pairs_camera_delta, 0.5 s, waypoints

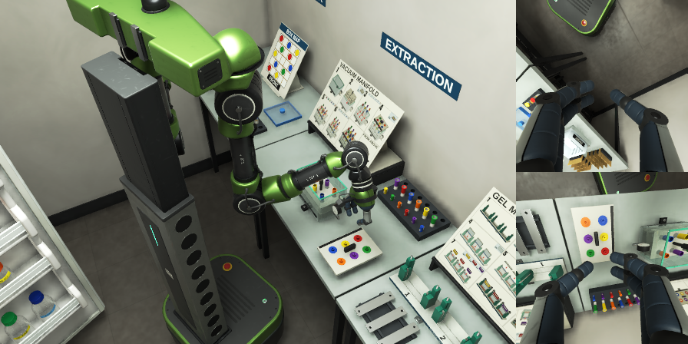R 312 140 1402, 1 61 79, -43 -71 55, 24, tips 0 -21 146, 12 20 147, -12 20 147. L -409 -239 1898, 20 72 67, -94 -5 34, 22, tips 0 20 146, 12 -19 146, -12 -18 146. Base. Camera 2148, -7 -70 -71

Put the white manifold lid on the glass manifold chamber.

R: position x=+0 y=+34 z=+33 rotation rx=-0.1 ry=+0.4 rz=+0.3 grip=-9 thumb thumb_x=+0 thumb_y=+3 thumb_z=-1 index index_x=+0 index_y=-3 index_z=-1 middle middle_x=+0 middle_y=-3 middle_z=-1 | L: position x=-2 y=+0 z=+2 rotation rx=+0.0 ry=+0.0 rz=+0.0 grip=+1 thumb thumb_x=+0 thumb_y=+0 thumb_z=+0 index index_x=+0 index_y=+0 index_z=+0 middle middle_x=+0 middle_y=+0 middle_z=+0 | base forward=+0 left=+0 turn_left=+0.0
